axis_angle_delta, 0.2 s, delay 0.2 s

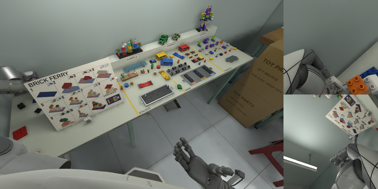R 228 -133 334, 13 28 95, 43 85 -31, 104, tips 9 -10 133, 25 112 135, 7 113 135, -11 113 131. L 543 789 73, 2 2 -100, -84 -53 -3, 0, tips 17 -43 132, 19 -54 134, 7 -48 68, -11 -46 61. Base. Camera 125 17 702, 59 11 -80, 19 -98 0

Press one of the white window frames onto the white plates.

right position: 0.0 0.0 0.0; thumb: 0.0 0.0 0.0; index: 0.0 0.0 0.0; middle: 0.0 0.0 0.0; ring: 0.0 0.0 0.0
left position: -0.1 -0.2 -0.7; gripper: 0.1; thumb: 0.3 -3.1 -1.5; index: 0.7 2.9 -1.8; middle: 0.0 0.0 0.0; ring: 0.0 0.0 0.0
base: 0.0 0.0 0.0
